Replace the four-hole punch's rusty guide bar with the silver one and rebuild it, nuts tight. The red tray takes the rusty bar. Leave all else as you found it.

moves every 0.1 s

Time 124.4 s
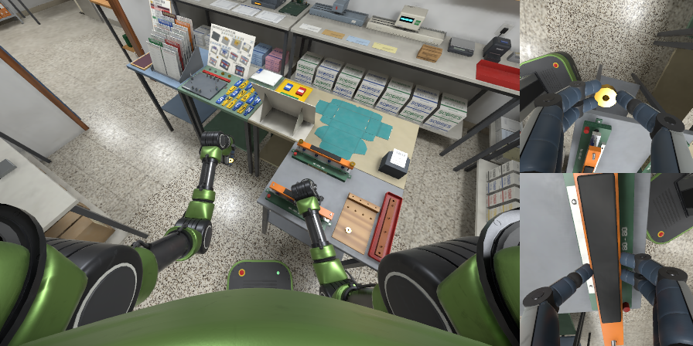C560 R545717334500600500448500414029t500476644i512523646m488522646e552659234 L458698379500600500537500593018t500520645i512485647m488483646e443652277

hold
hold
R500500499t500516495i500486496m500486496
Rt500501500i500499500m500499500
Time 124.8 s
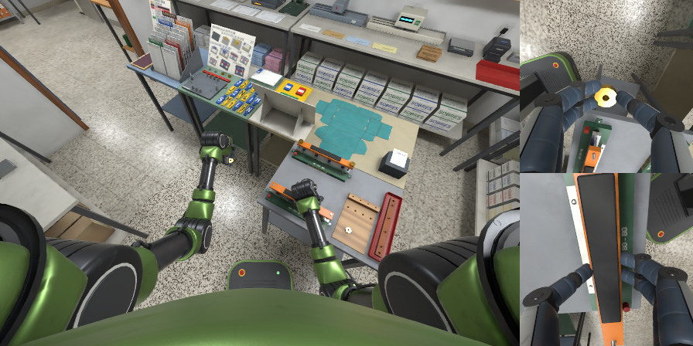C560 R545717334500600500448500414030t500476645i512523646m488523646e552659234 L458698379500600500537500593018t500520645i512485647m488483646e443652278

R500499499t500499500i500501500m500501500
R500496498t500498500i500503500m500503500
R500489499t500497500i500504500m500504500
R500481501t500497500
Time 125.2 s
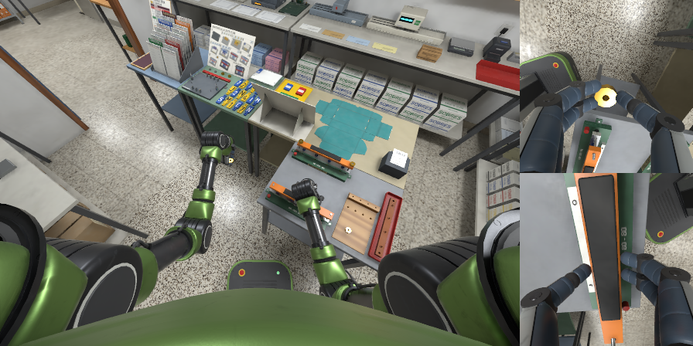C560 R545715334500600499448500414037t500472645i512526647m488526647e552659234 L458698379500600500537500593018t500520645i512485647m488483646e443652278

R503473509
R508471520500499500500i500503500m500503500
R513479534500498500500t500499500
R517490546500497500500
